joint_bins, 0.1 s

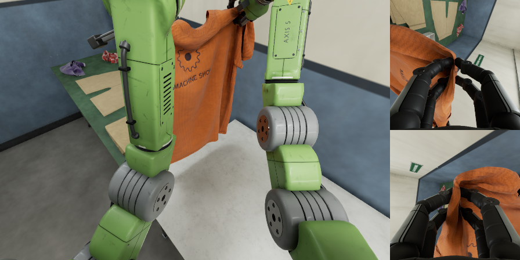R joints -1 61 42 47 157 106 -64, 792 -137 681, 86 20 -47, -32 -49 -81, 0, tips 19 -4 147, 18 11 147, -18 5 146, -18 -5 147. L joints -26 25 83 60 82 137 -28, 578 143 681, 83 35 -44, 29 39 87, 0, tips 18 5 148, 18 -10 148, -18 -6 148, -18 5 146. Torso joints 783. Base. Head 0 46. Camera 116 -1 831, 70 0 -72, 0 -100 0

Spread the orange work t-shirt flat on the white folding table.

128 129 124 126 131 121 126 0 128 128 128 128 128 128 128 128 128 128 128 128 124 126 125 131 122 125 135 0 128 128 128 128 128 128 128 128 128 128 128 128 128 128 128 128 128 128
